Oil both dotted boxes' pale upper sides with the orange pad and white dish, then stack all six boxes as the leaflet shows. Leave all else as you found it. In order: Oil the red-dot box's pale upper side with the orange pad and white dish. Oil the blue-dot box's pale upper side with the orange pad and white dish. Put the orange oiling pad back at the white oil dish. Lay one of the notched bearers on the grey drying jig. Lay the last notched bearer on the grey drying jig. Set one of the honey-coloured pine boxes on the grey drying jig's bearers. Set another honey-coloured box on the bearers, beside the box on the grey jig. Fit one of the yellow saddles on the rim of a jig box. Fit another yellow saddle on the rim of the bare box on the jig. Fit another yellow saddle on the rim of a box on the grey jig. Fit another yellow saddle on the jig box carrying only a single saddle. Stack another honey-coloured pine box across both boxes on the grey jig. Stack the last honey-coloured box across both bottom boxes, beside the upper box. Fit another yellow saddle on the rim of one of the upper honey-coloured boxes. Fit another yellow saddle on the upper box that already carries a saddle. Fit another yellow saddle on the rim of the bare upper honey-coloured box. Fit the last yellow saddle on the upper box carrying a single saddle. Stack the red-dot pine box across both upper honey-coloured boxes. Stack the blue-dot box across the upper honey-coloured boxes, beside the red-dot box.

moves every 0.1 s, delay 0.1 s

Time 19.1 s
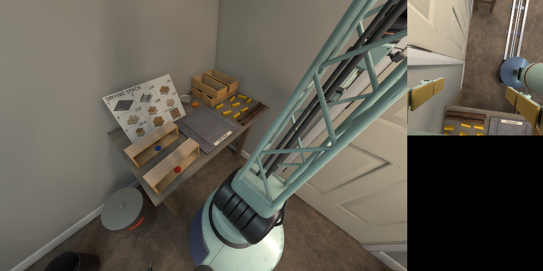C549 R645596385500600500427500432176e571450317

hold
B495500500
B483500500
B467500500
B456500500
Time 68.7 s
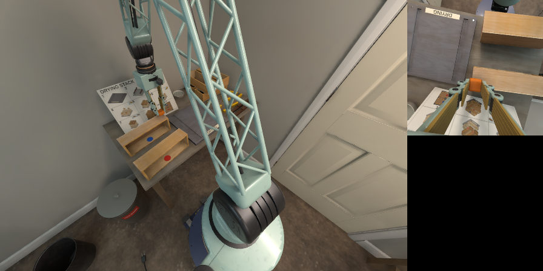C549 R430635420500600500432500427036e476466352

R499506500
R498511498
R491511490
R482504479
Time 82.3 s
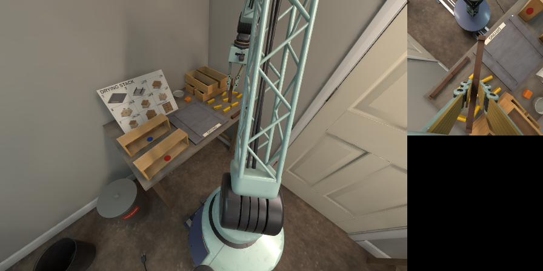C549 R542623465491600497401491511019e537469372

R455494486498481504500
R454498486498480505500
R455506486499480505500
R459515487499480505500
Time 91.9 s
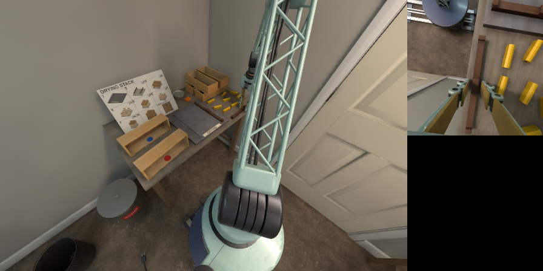C549 R578666465500600500430500571027e558491393

hold
hold
hold
R500500500500500500490
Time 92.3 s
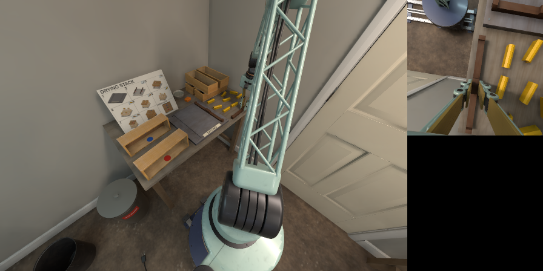C549 R578666465500600500430500571019e558491393

hold
hold
hold
hold
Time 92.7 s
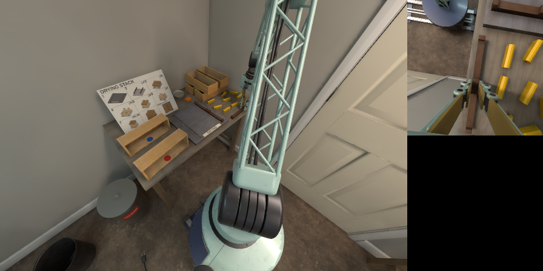C549 R578666465500600500430500571019e558491393

hold
R499492500500499500500
R496482498500498499500
R484473492500493499500
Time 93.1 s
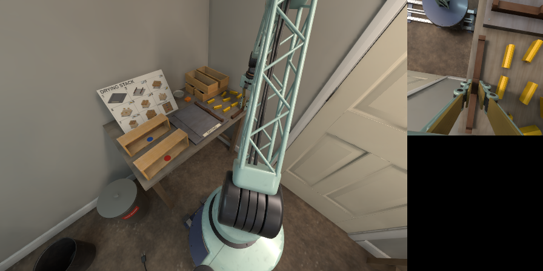C549 R577664465500600500429500571019e557488390

R470472486500487498500
R457476481499483497500
R451483478499482497500
R449490476498481498500
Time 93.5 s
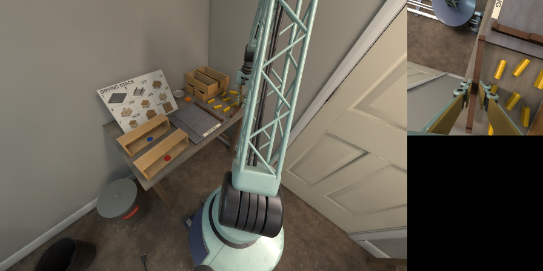C549 R564654459504600501417502556019e545478382

R449492476498481498500
R450495477498481498500
R450497477497480498500
R452498478498480498500
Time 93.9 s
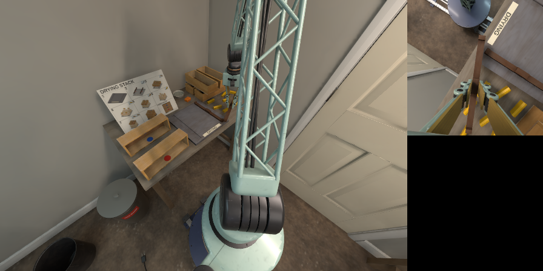C549 R545651451508600502406507535019e534473377

R453499478498480499500
R453500478498480499500
R453500478498480499500
R452500478498480498500
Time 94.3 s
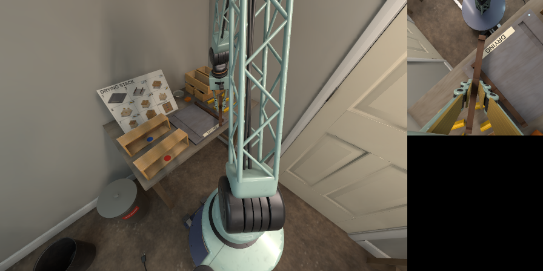C549 R525650442511599503401511506019e520469372

R452501479499480498500
R452501479499480499500
R452502478498481499500
R451502477498481499500
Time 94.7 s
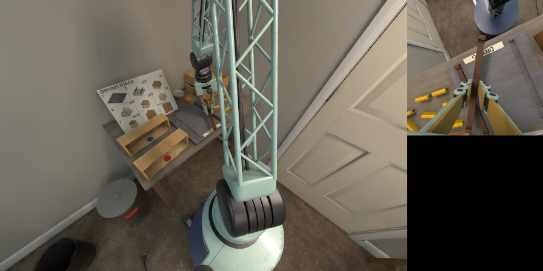C549 R503650432515599507405516474019e503466365

R449504477498480499500
R448505476499480499500
R448507476499481499500
R452510478498484499500
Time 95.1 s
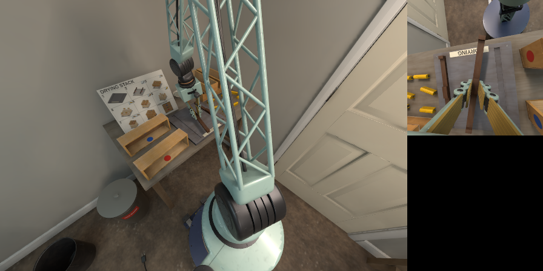C549 R484652423517598510415519451019e492466361

R459513481498486499500
R472514488498490500500
R485513493499494501500
R495508498
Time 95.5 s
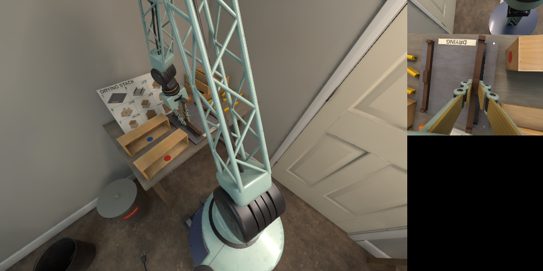C549 R467657416518598512428521434019e478469360

hold
hold
hold
hold
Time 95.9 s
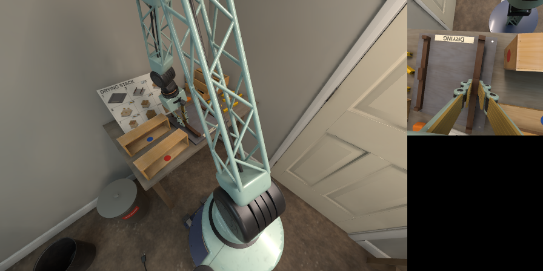C549 R466658415516598512429520433019e479469360

R500500500
hold
hold
R500504500
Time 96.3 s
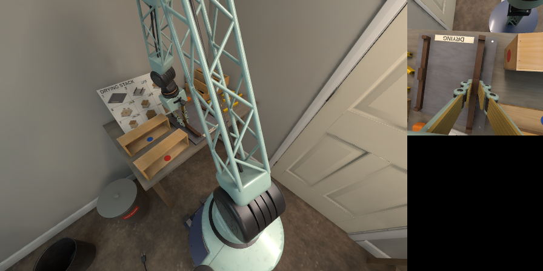C549 R466658415516598512429520433019e479470360

R500508500
R500508500
R500505500500500501500
R499502501
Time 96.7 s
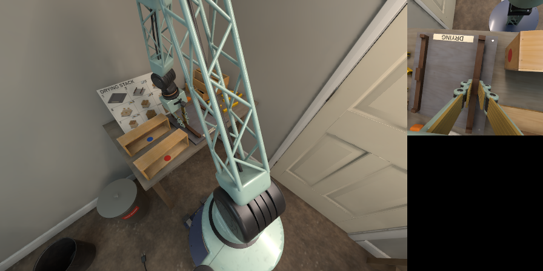C549 R466661415517598512429520433019e478471362

R499502502
R499502501501500501500
R499502500
R499501499501500501500
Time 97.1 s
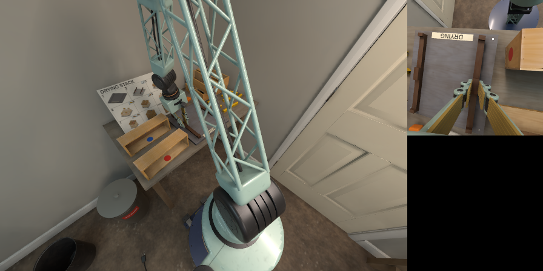C549 R466662416515598513428520433019e478471362

R499500499
R499500499499500501500
R499500499497500503500
R501501500495500505500
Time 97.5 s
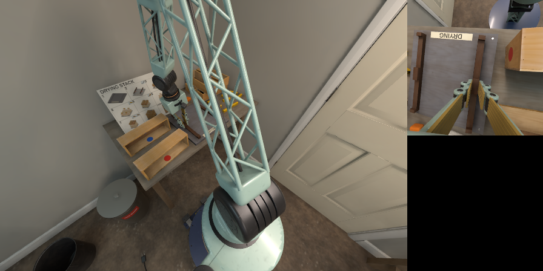C549 R466662415514598512428518433019e479471363

R502502501494500506500
R503502501494501507500
R503503501495501507500
R502503501497500504500
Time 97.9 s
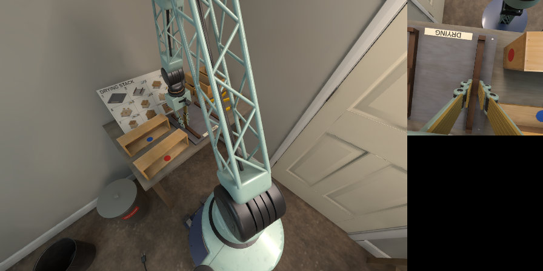C549 R467662416502600501427503432019e486472368

R500503501498500502500
R500502500500500500500
hold
hold
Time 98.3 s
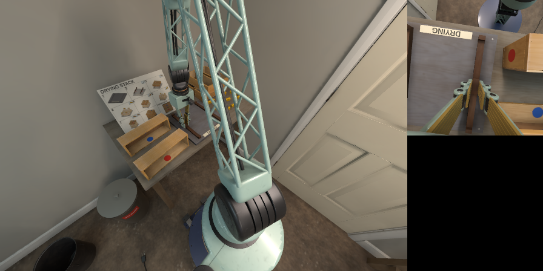C549 R467663416500600499427499432019e488472369

R500500500
hold
hold
hold
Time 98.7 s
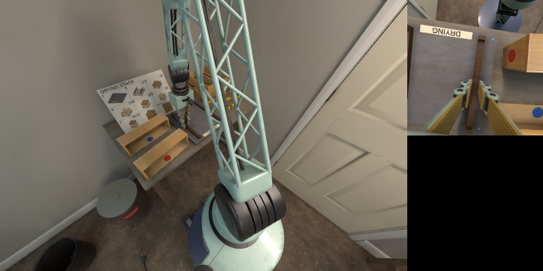C549 R467663416499600499427499432019e488472369

hold
hold
hold
hold
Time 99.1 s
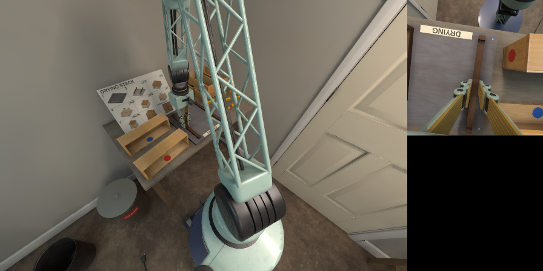C549 R467663416499600499427499432019e488472369

hold
R500500500500500500515
hold
hold
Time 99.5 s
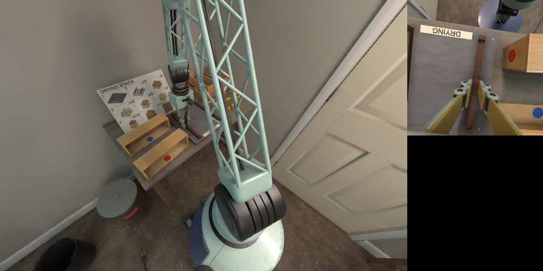C549 R467663416499600499427499432019e488472369

hold
hold
hold
hold
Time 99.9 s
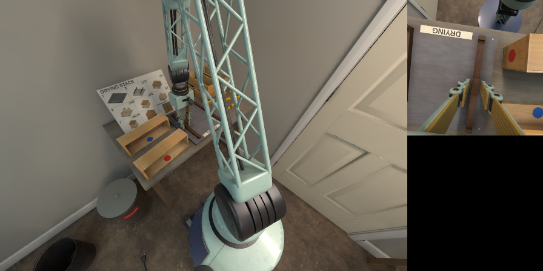C549 R467663416499600499427499432034e488472369

hold
hold
hold
hold
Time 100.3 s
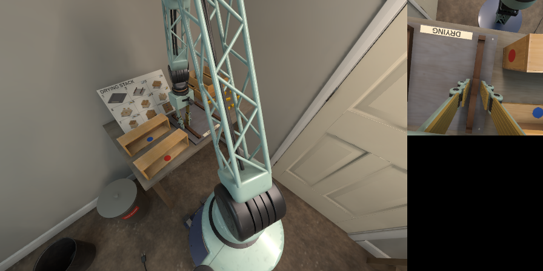C549 R467663416499600499427499432034e488472369

R501500500
hold
hold
hold
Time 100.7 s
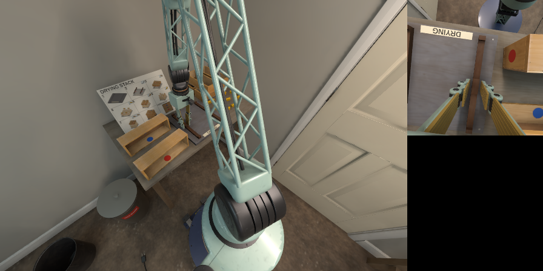C549 R467663416499600499427499432034e488472369

R499493500
R499484501
R501470504
R502460510500501500540
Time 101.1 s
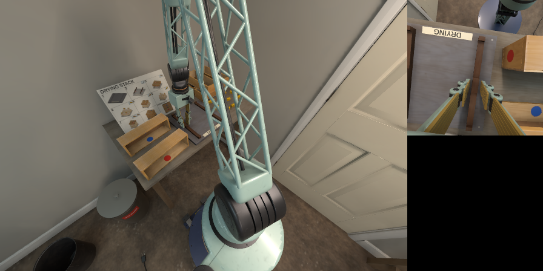C549 R467658417499600499427499432034e490469365

R505456521500501500540
R507459533500500500540
R510467543499500499540
R511472548500501499540
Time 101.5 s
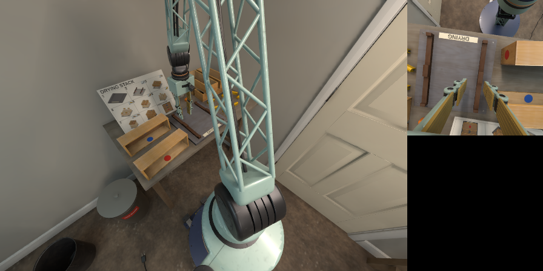C549 R469643424499600499426499432061e495464359

R512479552500501499540
R513483553501501500529
R513487555
R513490555
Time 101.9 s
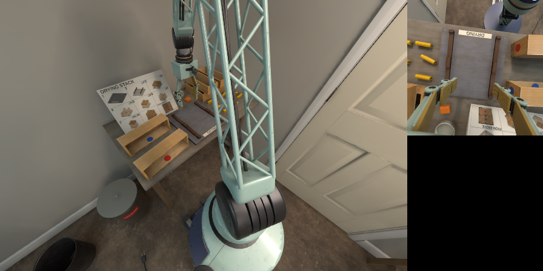C549 R474633445499600498426498433119e500466365

R513492556
R513494557502501499500
R513496557
R512497556
